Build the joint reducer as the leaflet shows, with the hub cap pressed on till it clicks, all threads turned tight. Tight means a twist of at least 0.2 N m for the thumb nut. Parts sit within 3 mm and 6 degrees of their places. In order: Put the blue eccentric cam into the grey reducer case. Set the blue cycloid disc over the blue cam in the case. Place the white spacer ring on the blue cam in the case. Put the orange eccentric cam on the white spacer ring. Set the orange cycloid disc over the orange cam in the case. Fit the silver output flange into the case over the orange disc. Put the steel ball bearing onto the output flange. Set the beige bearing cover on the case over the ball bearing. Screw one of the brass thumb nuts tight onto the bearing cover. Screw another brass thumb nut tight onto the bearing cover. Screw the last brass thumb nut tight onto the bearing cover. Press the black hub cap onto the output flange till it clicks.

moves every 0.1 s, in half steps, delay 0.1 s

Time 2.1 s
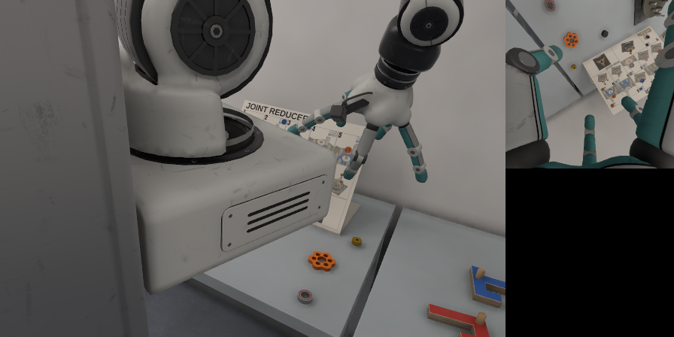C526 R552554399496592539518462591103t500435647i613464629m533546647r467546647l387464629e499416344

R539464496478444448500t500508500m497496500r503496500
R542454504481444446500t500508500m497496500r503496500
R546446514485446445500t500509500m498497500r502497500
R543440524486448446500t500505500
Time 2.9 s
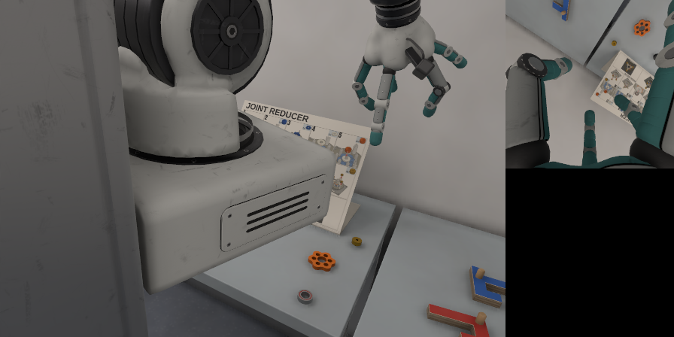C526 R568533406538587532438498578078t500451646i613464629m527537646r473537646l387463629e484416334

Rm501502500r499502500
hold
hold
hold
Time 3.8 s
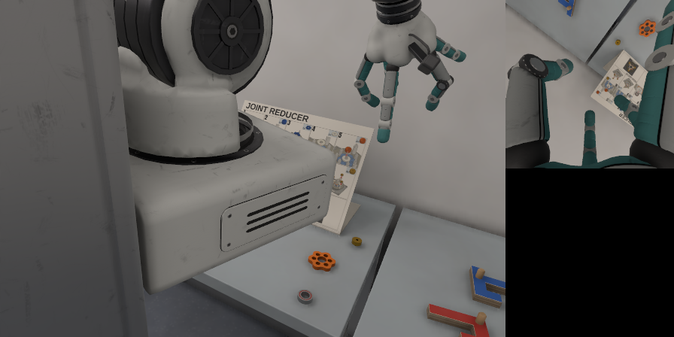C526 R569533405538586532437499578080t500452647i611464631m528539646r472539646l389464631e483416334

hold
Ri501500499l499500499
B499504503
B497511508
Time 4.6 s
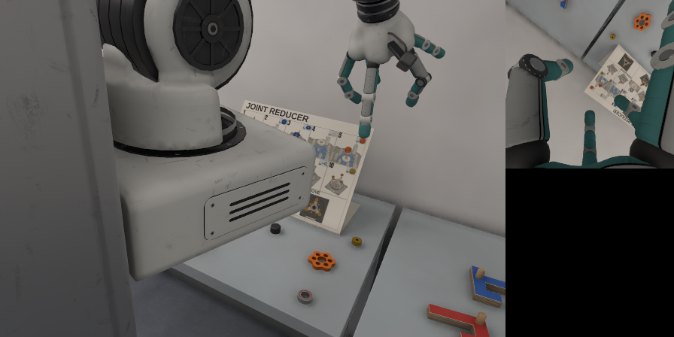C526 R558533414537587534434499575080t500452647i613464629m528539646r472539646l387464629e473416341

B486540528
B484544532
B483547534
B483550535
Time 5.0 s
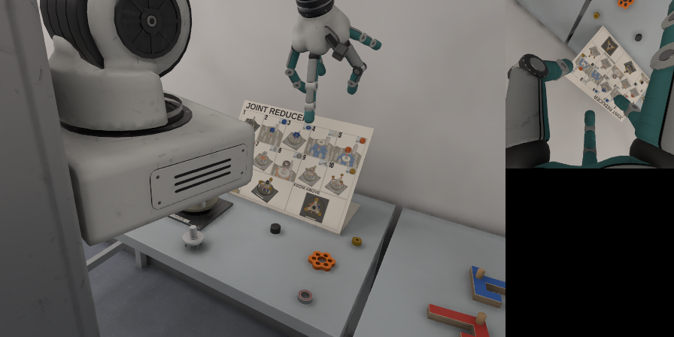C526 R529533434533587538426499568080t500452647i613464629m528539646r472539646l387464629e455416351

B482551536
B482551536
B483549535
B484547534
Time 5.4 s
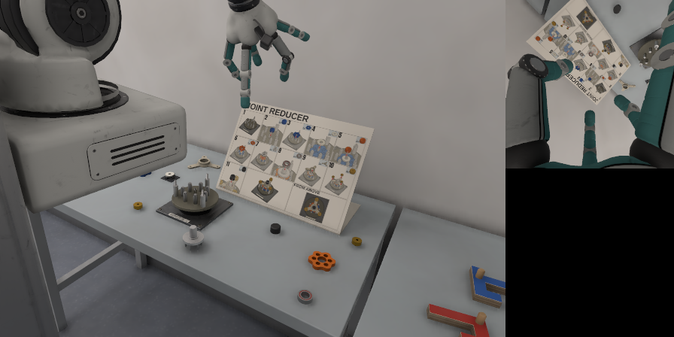C526 R501533450529586541420499560080t500452647i613464629m528539646r472539646l387464629e433416361

B484545532
B485541529
B487536526
B490531522
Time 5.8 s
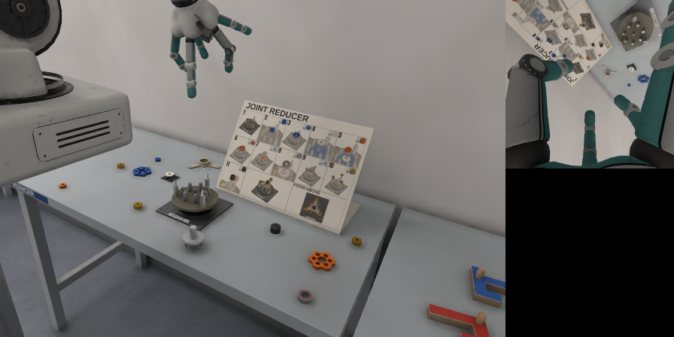C526 R469533464525586543414499552080t500452647i613464629m528539646r472539646l387464629e414416367

B492525517
B494518513
B496511508
B499505504
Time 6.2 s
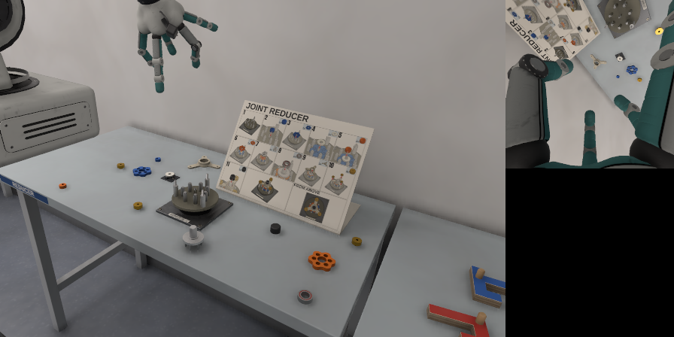C526 R456533468523586544412499548080t500452647i613464629m528539646r472539646l387464629e405416370

hold
hold
hold
hold
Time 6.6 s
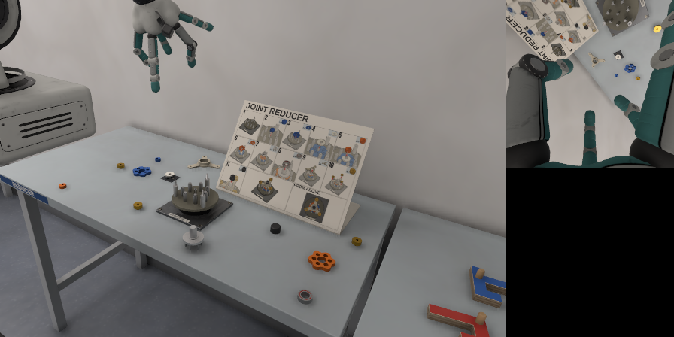C526 R457533468523586545412499548080t500452647i613464629m528539646r472539646l387464629e404416370

hold
R502504499
R503514497e500516500
R503526497e497530497
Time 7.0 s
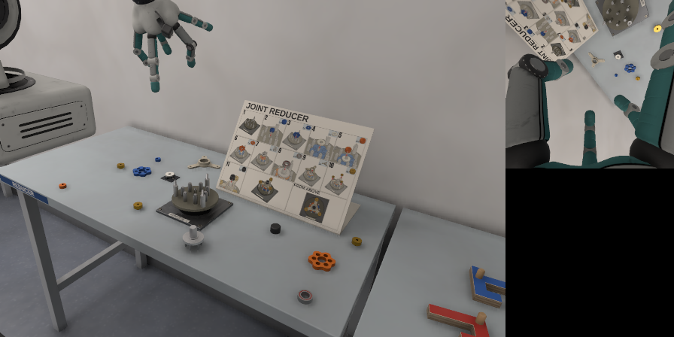C526 R456534469523586545412499548080t500452647i613464629m528539646r472539646l387464629e405417370

R500534497e497540497
R502540499e501540502
R502550499e504540507
R502550499e504540507
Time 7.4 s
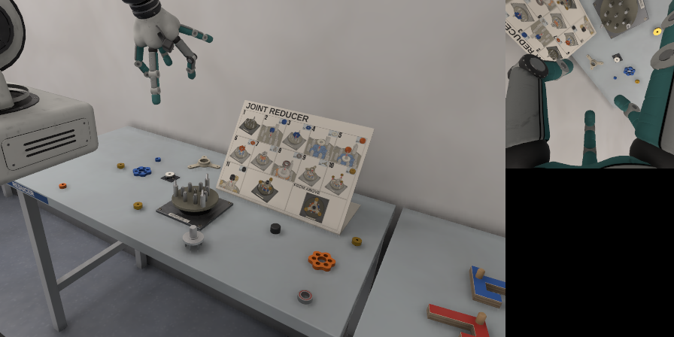C526 R457542468523586545412499548080t500452647i613464629m528539646r472539646l387464629e405426371

R502542499e501540502
R500538497e499540498
R500540497e500540500
R502538499e499540498
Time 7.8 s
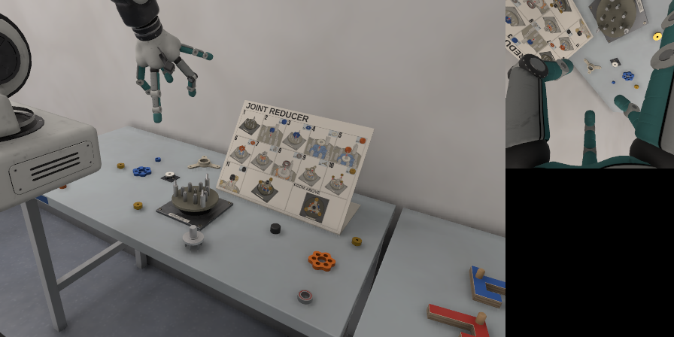C526 R456553468523586545412499548080t500452647i613464629m528539646r472539646l387464629e405434371

R502538499e499542498
R502540499e500542500
R500538497e499542498
R502538499e499540498
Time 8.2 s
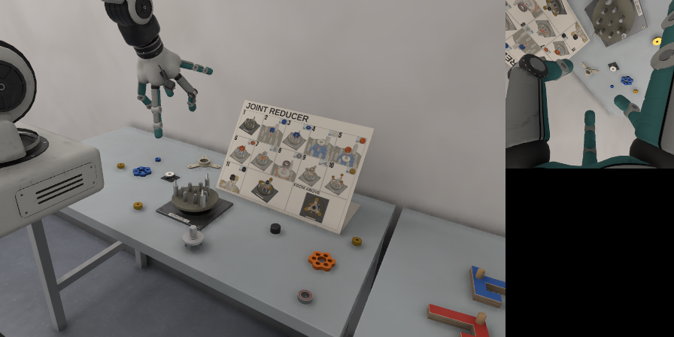C526 R456562468523586545412499548080t500452647i613464629m528539646r472539646l387464629e405444371

R503540497e500540500
R503540497e500540500
R500538497e500540500
R500538497e499540498
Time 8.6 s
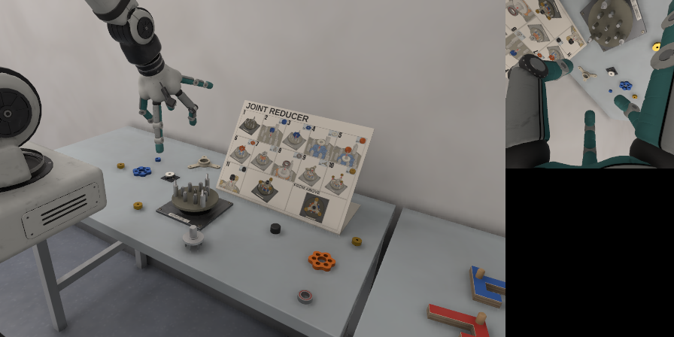C526 R457570468523586545412499548080t500452647i613464629m528539646r472539646l387464629e405452371

R502538499e499540498
R502538499e500542500
R502538499e500540500
R502538499e500540500
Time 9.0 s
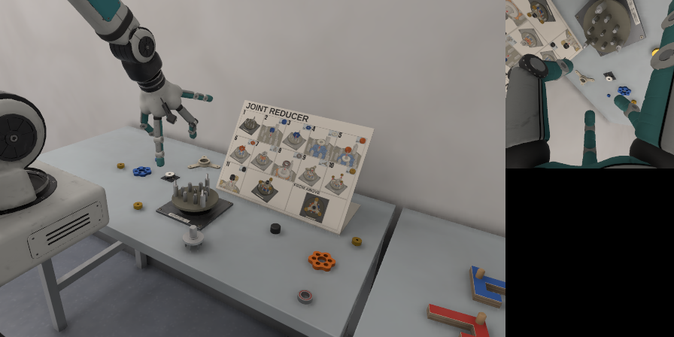C526 R457580468523586545412499548080t500452647i613464629m528539646r472539646l387464629e405461371

R502532499e498540494
R502522499e495536491
R500510497e498520494
hold
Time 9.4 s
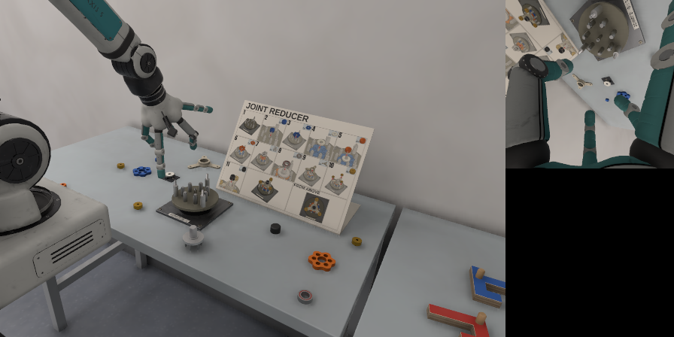C526 R457585468523586545412499548080t500452647i613464629m528539646r472539646l387464629e404468370

hold
hold
hold
R498500501t500501500
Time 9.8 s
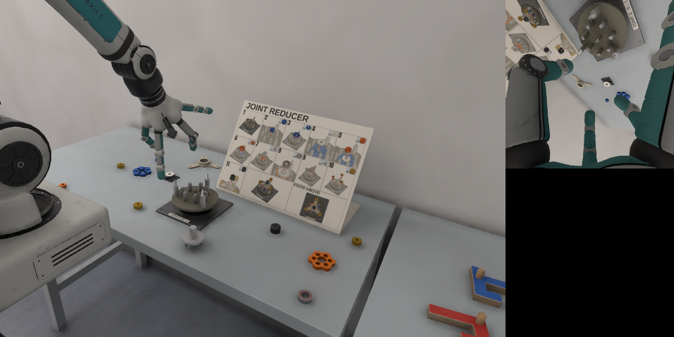C526 R456585468523586545412499548080t500452647i613464629m528539646r472539646l387464629e404468370

R492500515500496500500t500504500m498497501r502497501
R483500533499488498500t500508500m496494501r504494501
R471500561497480497500t500510500m494492500r506492500
R457498588499472496500t500511500m494491500r506491500
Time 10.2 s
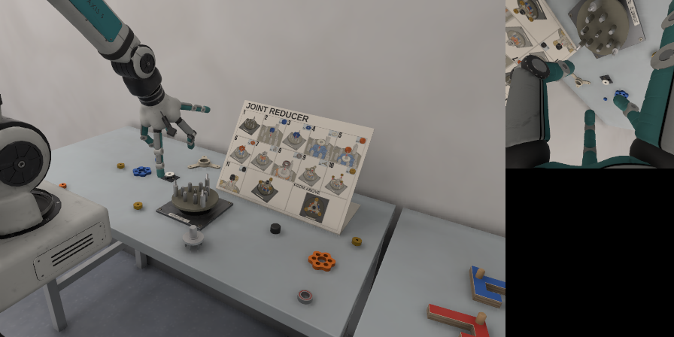C526 R453585474521587545409500542071t500457647i613464629m525535647r475535647l387464629e407468375

R452498605500468494500t500511500m493491500r507491500
R456500610505468493500t500511500m493490500r507490500
R459500613509470489500t500511500m493490500r507490500
R460500612514472488500t500505498i499500501m498496498r502496498l501500501
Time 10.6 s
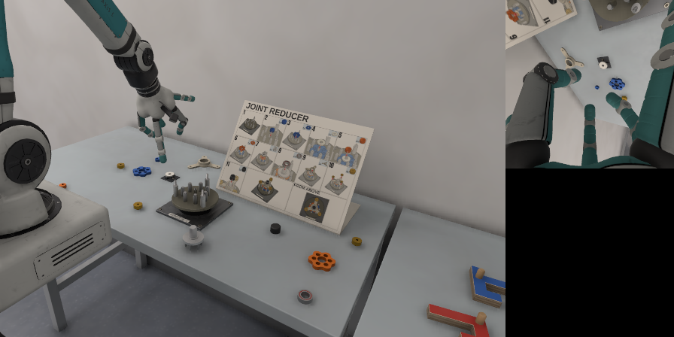C526 R443586497515585550402505521044t500471647i613464629m518525647r482525647l387464629e412470391

R460502612511472488500t500512494i496501504m493491495r507491495l504501504
R462508613508472488500t500502500i499500500m498498500r502498500l501500500
R462516613505472491500t500503499m498497499r502497499
R461526609502474490500t500509496i498500501m495493496r505492496l502500501
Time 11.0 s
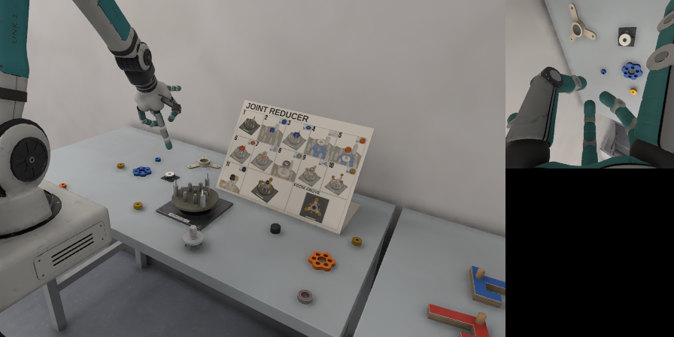C526 R435587522511581558401513500028t500479644i610464631m513518645r487518645l390464631e413475409

R460538604497476490500t500498501i503499497m501501501r499501501l497499497
R460550596491476492500t500500501i504499496m500499500r501499500l496499496
R469554578473480496500t500505498i502499498m497495498r503496498l498499498
R475554560460484499500t500497502i505498496m502502502r499502502l495499496
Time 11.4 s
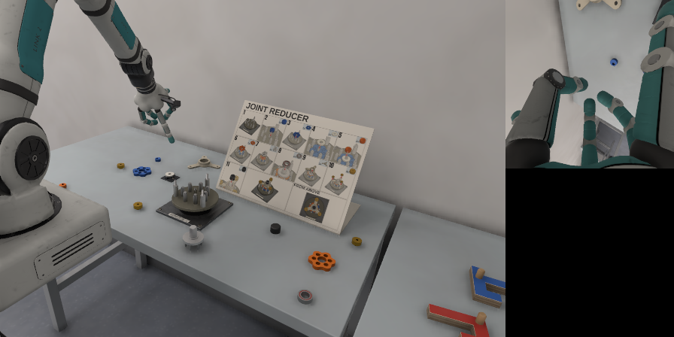C526 R425599546505587550404518479022t500482644i608465634m511515644r489515644l392465634e413488431

R482554544454488502500t500495503i504499496r498504503l496499496
R487554532456490503500i504499497l496499497
R491556523460492502500i504499496l496499496
R493562519464492501500r499501500
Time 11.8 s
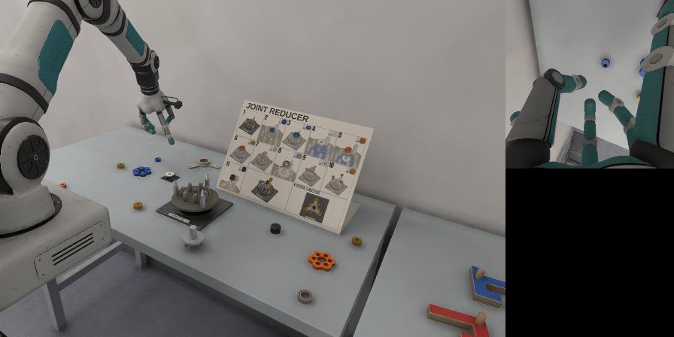C526 R422610553502597522406509468029t500478647i610464632m513518646r487518647l390465632e413508449

R494566515467492501500
R498558507476494502500l499499499
R498544501488496502500
R500524497
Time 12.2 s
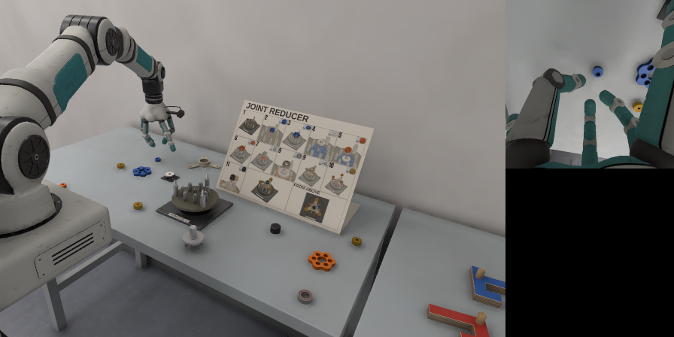C526 R420624556500600500407500462030t500477647i613463629m514518646r487519646l387463629e413528459

hold
hold
hold
R502498499
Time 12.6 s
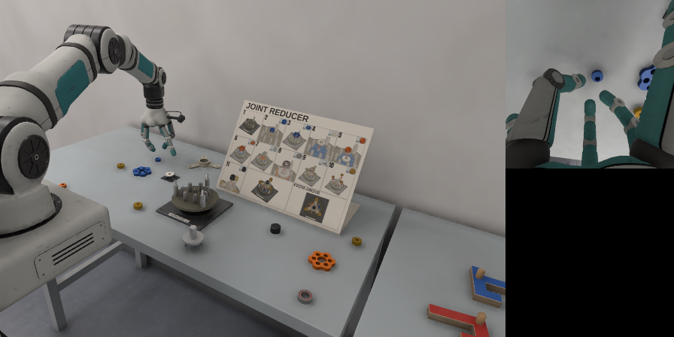C526 R420626556500600500408500462030t500477647i613463629m514518646r487519646l387463629e413529459

hold
R500500497500502500500
R501508492500508500500
R501518486500514500500
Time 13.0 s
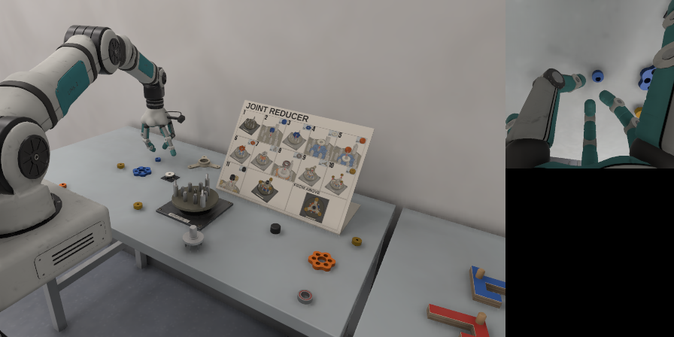C526 R420627555500600500407500464030t500477647i613463629m514518646r487519646l387463629e413529459

R500526482500518500500
R500530482500518500500
R500526487500512500500
R500518494
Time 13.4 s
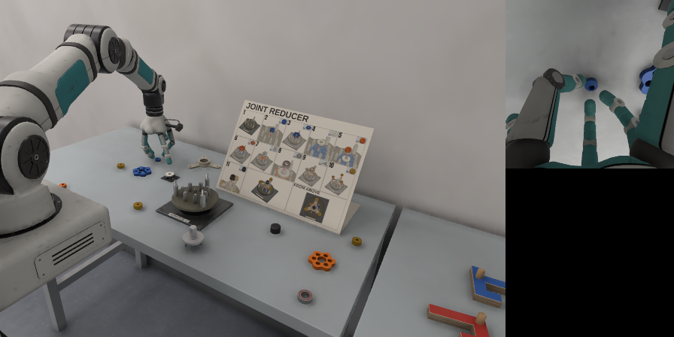C526 R420634553500600500403500475030t500477647i613463629m514518646r487519646l387463629e413529459

R502514496
R500512497
hold
R500502497
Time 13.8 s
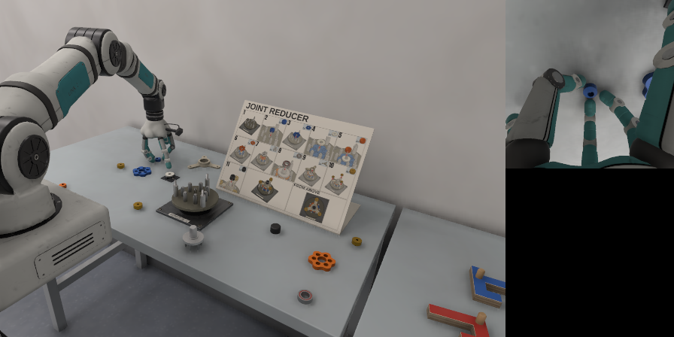C526 R420636552500600500403500476030t500478647i613463629m514518646r487519646l387463629e414530460

Rt500501500m499500500r500499500
Rt500504500m497497500r502497500
Rt500505500r502496500
Rt500505500m497496500r502496500
Rt500504500m497496500r503496500
Rt500502499m499498499r501498499
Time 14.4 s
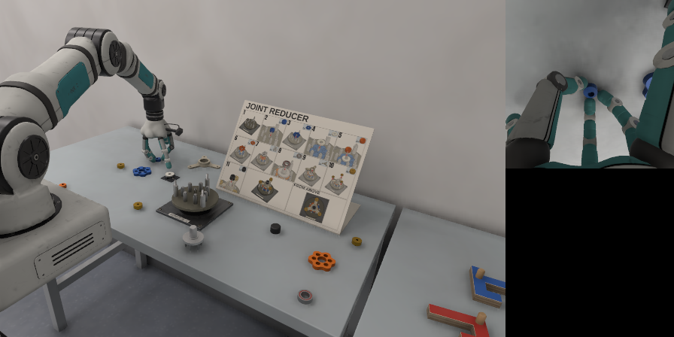C526 R421636553500600500403500475020t500483647i613463629m511515647r489515646l387463629e414530460

Rt500512494i496501503m494492495r506492495l503501502
Rt500520488i494502505m490486490r510486490l506502505
Rt500521487i494502505m489485489r510486490l506502505
R500494497i494502505m489484489r510486490l506502505
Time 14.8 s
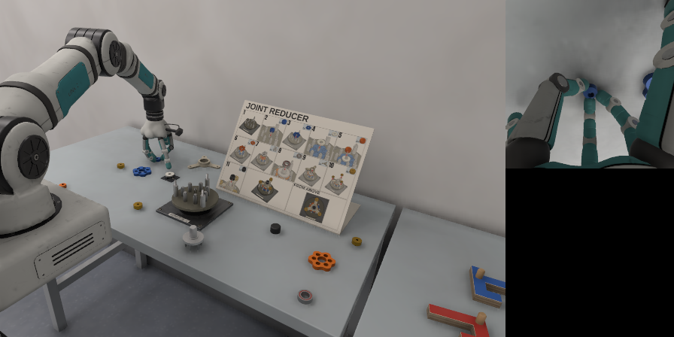C526 R420636552500600500403500475016t500485645i609465632m510514646r491513645l391464632e414531460

R500486497t500519488i494502505l506502505
R500470497t500518488i494502504l506502505
R500456497i494502504m490485490r510487491l506502504
R500458497i494502504l506502504
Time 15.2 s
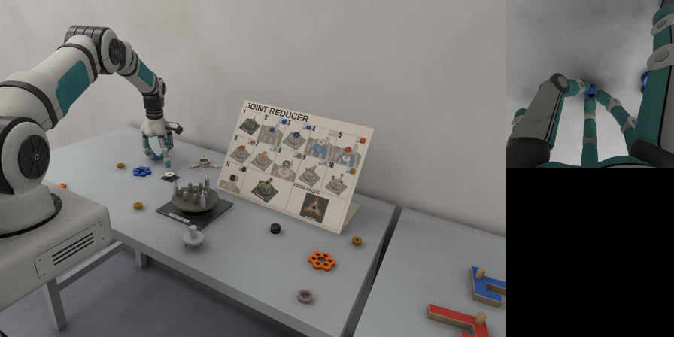C526 R420632552500600500403500475015t500485645i602467638m509514645r491512645l398467638e414527459

R500466497i493502504l506502504
R500480497t500517489i494502504r509487491l507502504
Ri494502504l505502503
Ri495502503
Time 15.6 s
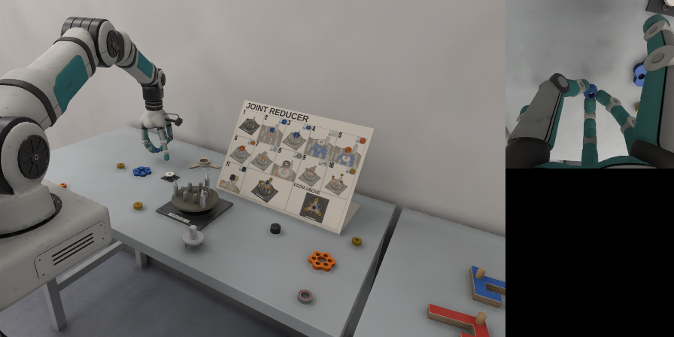C526 R420626552500600500403500475016t500486645i595469642m509514646r491513645l405469643e413525458

Ri495502503l503501501
hold
hold
R500496497i499500500r509488491l502501501
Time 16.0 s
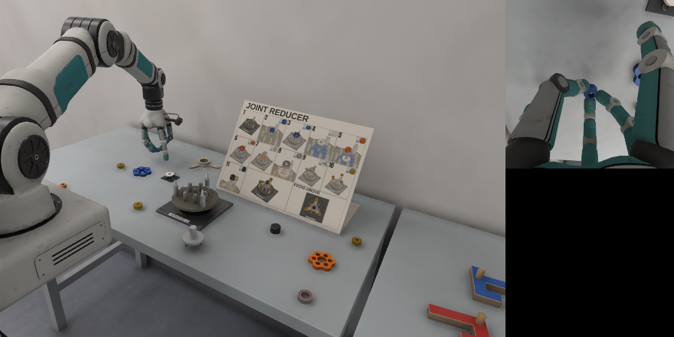C526 R420626552500600500403500475016t500486645i589471645m509514646r491513645l410471645e413525458

hold
R500496497
R500496497
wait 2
R502478496503500500500
R502458493507502499500
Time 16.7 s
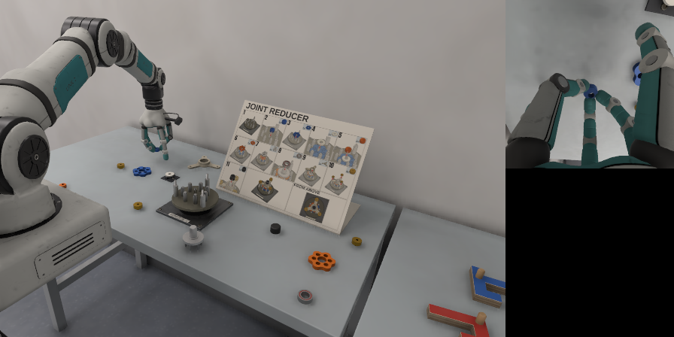C526 R420625552500600501403500475016t500486645i589471645m509514646r491513645l411471645e413523457

R507442486519502497500
R512436477529502497500
R516434469534502497500
R519444463539502496500
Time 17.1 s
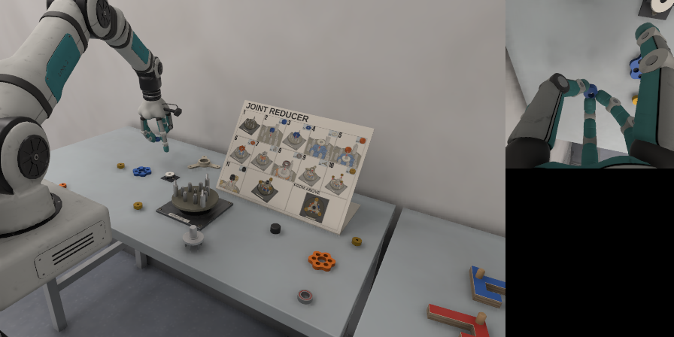C526 R423612549502598520403507478015t500486645i589471645m509514646r491513645l411471645e414503446

R522452458541504497500m490484489r510488491
R529458442542506494500
R538460424542508494500
R545466407527508495500
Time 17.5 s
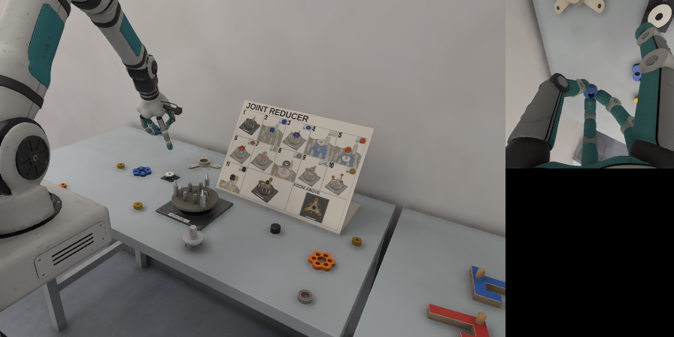C526 R429602538507587550402516486015t500486645i589471645m510514646r492513645l411471645e414485427

R552474397509510498500
R555484391496514501500
R554492387491516502500
R554498387492516499500
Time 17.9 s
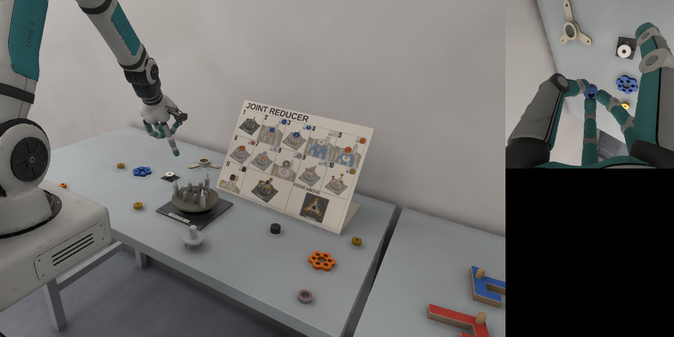C526 R441598515512585550402517495015t500486645i589471645m510514646r492513645l411471645e416475410

R555500386492516499500
R558500389485518504500
R563500395478520508500
R563502410468520511500
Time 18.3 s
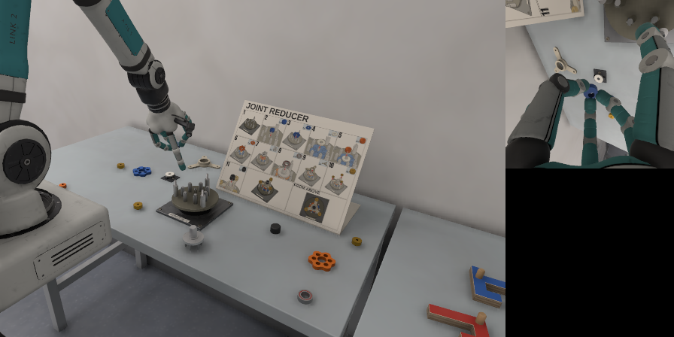C526 R453598491516590540401515507015t500486645i589471645m510514646r492513645l411471645e416471397

R557506428456518519500
R556520440451518523500r508488492
R557540444452520524500
R543558458466514518500
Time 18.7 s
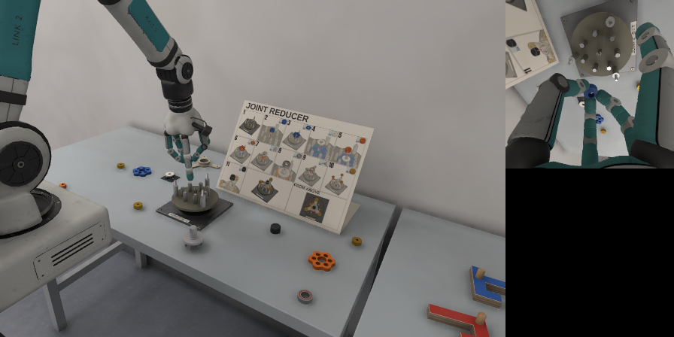C526 R465603476505600508402503518015t500486645i589471645m510514646r491513645l411471645e424474404

R520568480482506510500
R505560493
R500540497
R500520497
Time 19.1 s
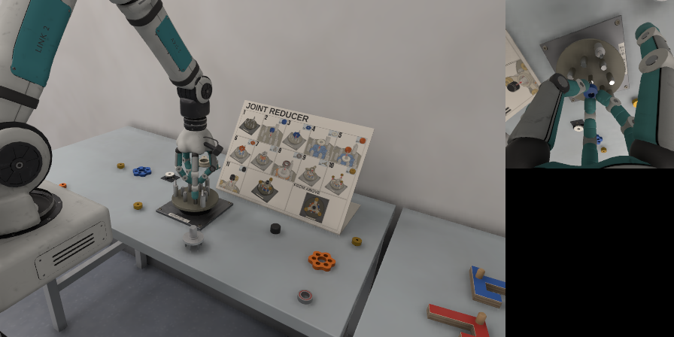C526 R468616473500600500402500520015t500486645i589471645m510514646r491513645l411471645e431480413

hold
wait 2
R499500498
R500502500500498500500
R502506499498496501500
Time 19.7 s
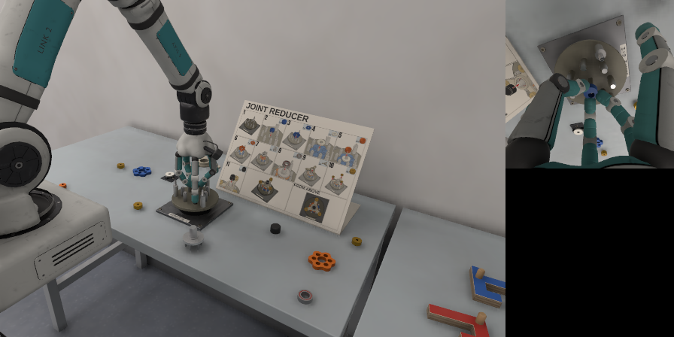C526 R468617473500600500402500520015t500486645i589471645m510514646r491513645l411471645e431480414

R502508499
R500508497
R500508497
R500508497
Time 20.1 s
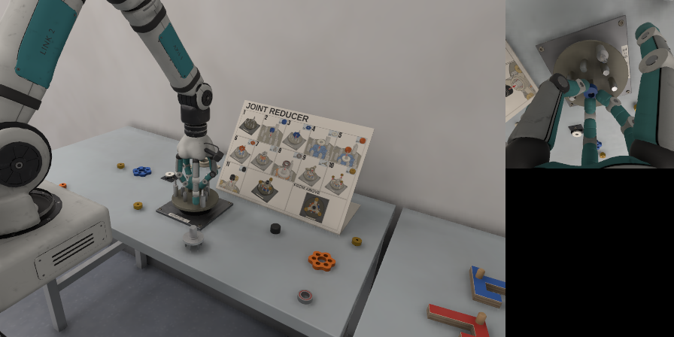C526 R468619474500600499402500519015t500486645i589471645m510514646r491513645l411471645e432482415

R500508497
R500508497t501517489m489484488
R500508497
hold
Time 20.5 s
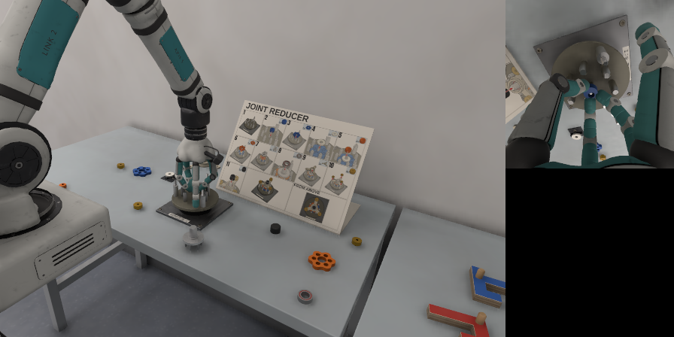C526 R468621473500600499402500519015t500485645i589471645m510513645r491513645l411471645e433482416

R499500498
hold
hold
Rt501517490m490485490r508489493
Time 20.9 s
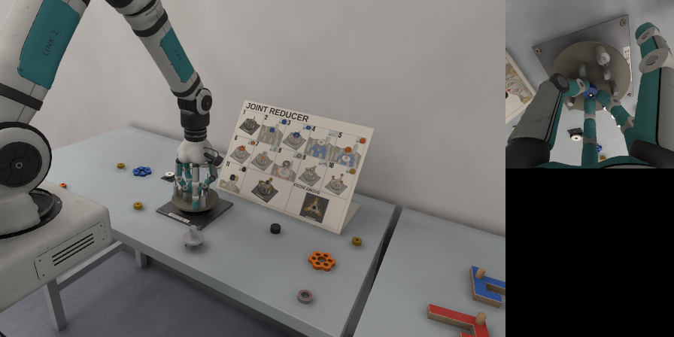C526 R468622473500600499402500519016t500485646i589471645m510513645r491513645l411471645e433482417

Rt500508496m495493496r504495497
Rt500499500m500500501r500501500
Rm500501500
Rm500501499r500501499
Rt500500499m500501499r500501499
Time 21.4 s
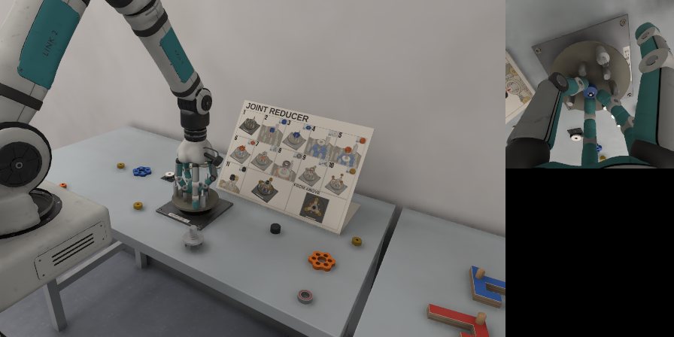C526 R468622473500600499402500519019t500483646i589471645m510515646r490514645l411471645e433482417

Rt500499499m501501499r499501499
Rt500498499m502502499r498502500
Rm501501500
R502494499i502500499l498499499
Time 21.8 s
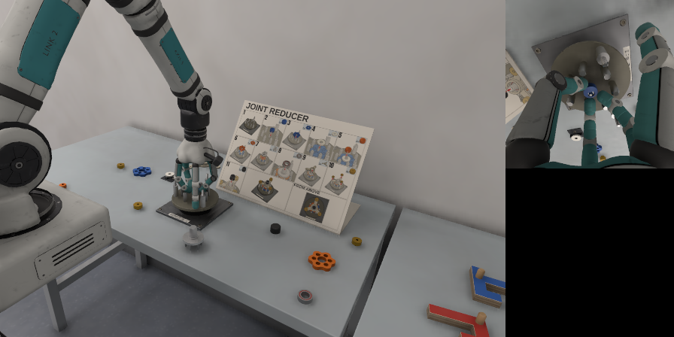C526 R468622473500600499402500519023t500481645i589471645m512517645r489516645l411471645e433482417

R502488499t500498501i512496494r499501501l488496493
R500480497t500498501i516495491m501501501r499501501l485495491
R500472497t500498501i515495490r499501501l485495490
R500470497i512496491r499501501l487496491
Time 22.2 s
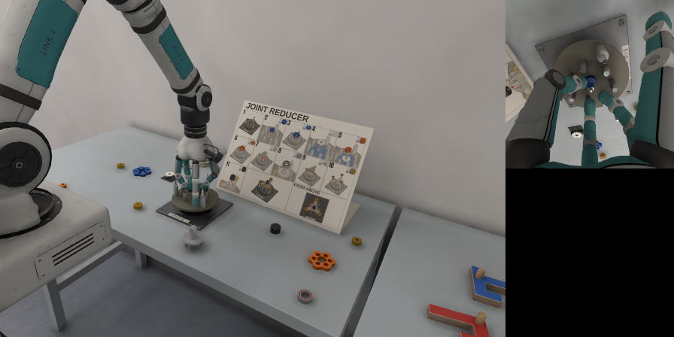C526 R468618474500600499402500519026t500479646i603467637m512517646r488517646l398467638e431481414

R500474497t500499501i508497493l491497493
R500484497i506498495l494498495
Ri503499497
Ri502499498l497499497
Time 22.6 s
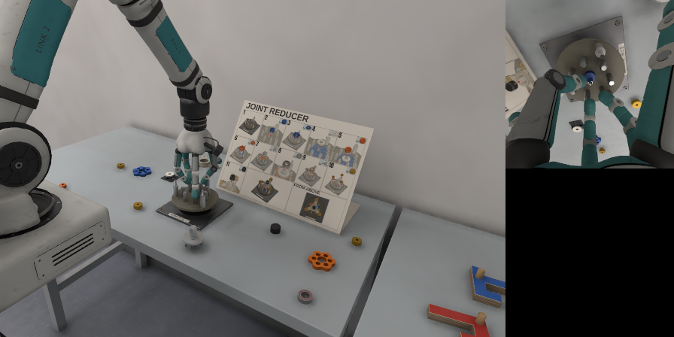C526 R468614473500600499402500519027t500478647i612464630m513517646r487517646l390464632e430480413

hold
Ri503499497
R497486500502500499500t500496499m503503500r497504500
R493468501503500497500t500492499m505506500r495506500
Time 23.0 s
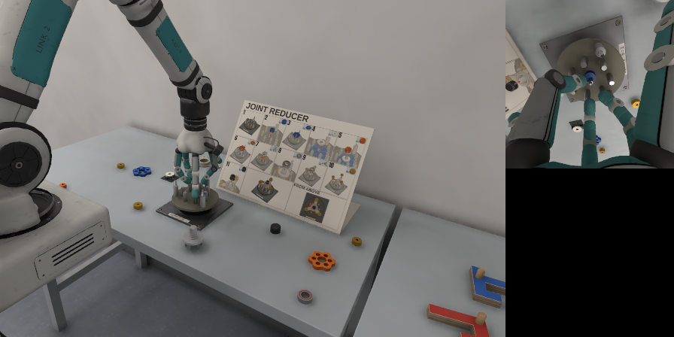C526 R467612474501600500402501519031t500476646i612464630m514519646r486519646l389464631e430479412

R466464510515496493500t500490500m506509500r494509500
R436470523530490486500t500489500m507510500r493509500
R419482531540490482500t500489500m507510500r493510500
R420492538547490481500t500489500m507510500r493510500
